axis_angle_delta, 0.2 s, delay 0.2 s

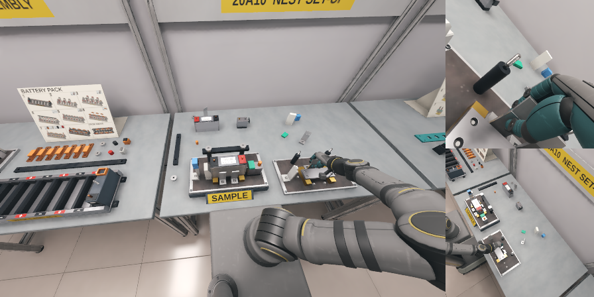R 335 -312 83, 12 -4 -99, 99 -3 12, 0, tips 13 34 104, 19 45 105, 4 46 106. Base. Head -6 53. Camera 13 150 691, 60 -6 -80, -10 -100 0

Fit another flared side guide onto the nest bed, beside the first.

position: 0.0 0.0 -1.0; gripper: 0.0; thumb: 0.2 1.3 -0.5; index: -0.1 -0.7 -0.3; middle: 0.0 -0.3 -0.2
